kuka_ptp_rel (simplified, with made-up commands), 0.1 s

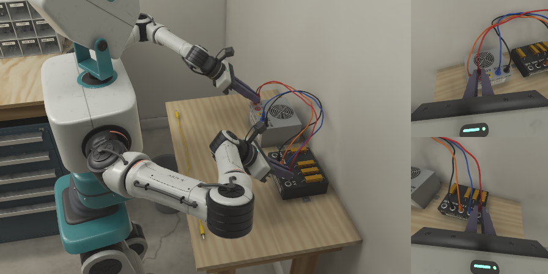R joints 108 57 -120 132 -146 68 95, 528 -230 99, 76 -3 -64, -4 -100 0, 10. L joints 87 44 -88 116 -136 63 64, 586 103 135, 73 -24 -64, -31 -95 0, 10. Torso joints 387. Base. Camera 20 -934 954, 26 71 -65, 94 -35 -1

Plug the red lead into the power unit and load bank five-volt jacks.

R: GRIP(0.0)
L: GRIP(0.0)
